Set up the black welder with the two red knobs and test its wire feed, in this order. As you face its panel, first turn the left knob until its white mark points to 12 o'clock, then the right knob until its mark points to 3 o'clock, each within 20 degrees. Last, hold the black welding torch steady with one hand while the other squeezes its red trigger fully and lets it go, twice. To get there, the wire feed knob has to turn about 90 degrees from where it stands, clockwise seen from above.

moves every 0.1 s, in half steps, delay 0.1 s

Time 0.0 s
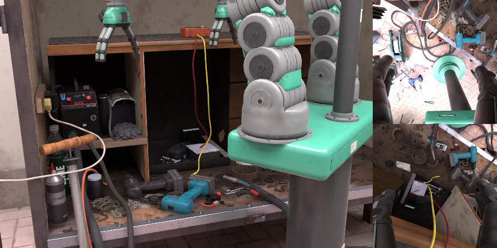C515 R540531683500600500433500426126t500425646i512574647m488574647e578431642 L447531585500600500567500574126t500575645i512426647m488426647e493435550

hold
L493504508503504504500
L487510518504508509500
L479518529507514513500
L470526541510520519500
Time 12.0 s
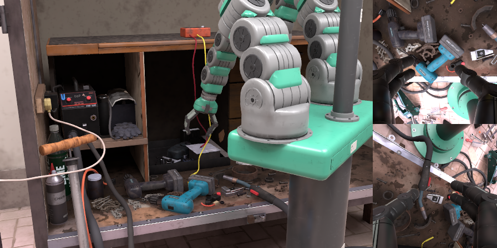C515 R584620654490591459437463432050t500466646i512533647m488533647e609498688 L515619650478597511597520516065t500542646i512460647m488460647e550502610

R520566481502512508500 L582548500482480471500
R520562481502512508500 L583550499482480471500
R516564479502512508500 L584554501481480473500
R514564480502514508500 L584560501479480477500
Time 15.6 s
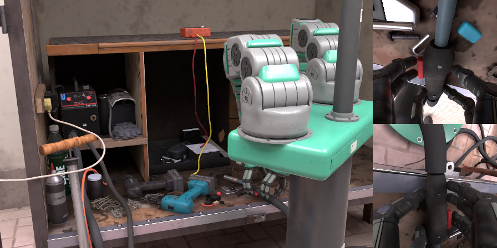C515 R583680636465590475424457451031t500477644i512525646m488525646e628567685 L572680651508596472585508553056t500537646i512464647m488464647e555563632

hold
Rt500505500
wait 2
Lt500494500i500506500m500506500
Rt500505499 Lt500490500i500511500m500511500
Lt500495499i500504499m500505499
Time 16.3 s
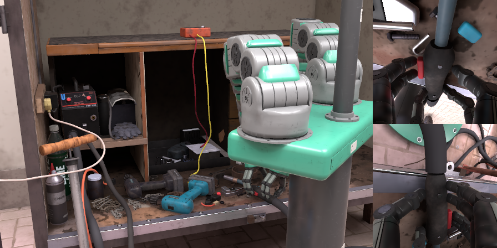C515 R583680636464590475424456451028t500478645i512523646m488524646e628567685 L572680651508596472585508553051t500534646i512466647m488466647e555563632

Lt500489497i500508498m500508498
Lt500481494i500512496m500513496
Lt500479493i500514496m500514496
Lt500477493i500518496m500518496
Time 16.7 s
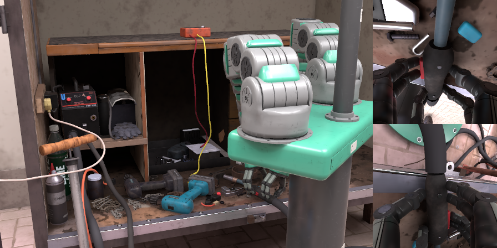C515 R583680636464590475424456451028t500478645i512523646m488524647e628567685 L572680650508596472585508553043t500530644i512470646m488470646e555563632

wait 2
Lt500489497i500509498m500509498
Lt500500499i500500499m500500499
Lt500501500i500499500m500499500
Lt500501500i500498500m500498500
Lt500501500i500498500m500498500
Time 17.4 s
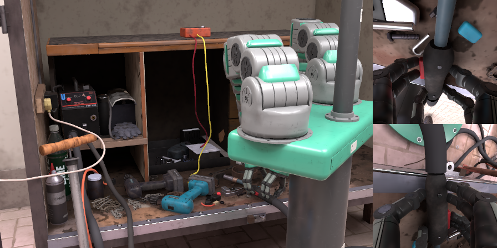C515 R583680636464590475424456451028t500478645i512523646m488524647e628567685 L572680650508596472585508553047t500533645i512468646m488468646e555563632

Lt500501500i500498500m500498500
Lt500505500i500495500m500495500
Lt500506501i500495500m500495500
Li500495500
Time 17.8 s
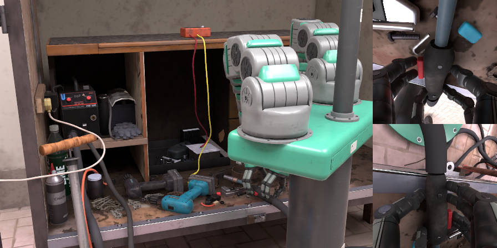C515 R583680636464590475424456451028t500478645i512523646m488524647e628567685 L572680651508596472585508553056t500537645i512463647m488463647e555563632

L500500500t500502500i500499500m500499500
Lt500493500i500507500m500506500
Lt500488500i500512500m500512500
Lt500488500i500512500m500512500
Lt500500499i500501500m500501500
